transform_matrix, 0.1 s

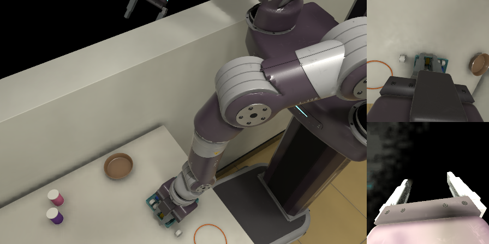R 306 -543 213, 64 23 -73, 62 -71 32, 94. L 486 56 39, 41 -8 -91, 27 -94 21, 20. Camera 563 338 856, -26 -54 -80, -90 43 1
right matrix: 0.449 0.623 0.640 0.306 0.661 -0.714 0.230 -0.543 0.601 0.320 -0.733 0.213; gripper: 0.094
left matrix: 0.874 0.266 0.406 0.486 0.325 -0.942 -0.084 0.056 0.361 0.205 -0.910 0.039; gripper: 0.020

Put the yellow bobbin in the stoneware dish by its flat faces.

right matrix: 0.449 0.623 0.641 0.305 0.661 -0.714 0.231 -0.543 0.602 0.320 -0.732 0.213
left matrix: 0.874 0.265 0.408 0.486 0.325 -0.942 -0.084 0.056 0.362 0.206 -0.909 0.036
